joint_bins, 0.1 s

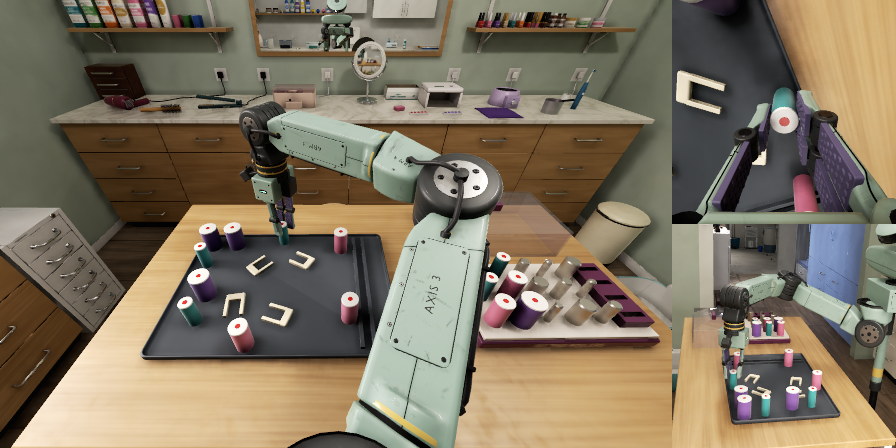R joints 32 111 -88 89 -69 93 -9, 746 141 64, 0 0 -100, 92 -38 0, 23. Torso joints 592. Base. Camera 242 1 474, 78 1 -63, 1 -100 0

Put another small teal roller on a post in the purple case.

128 131 131 125 131 132 127 28 128 128 128 128
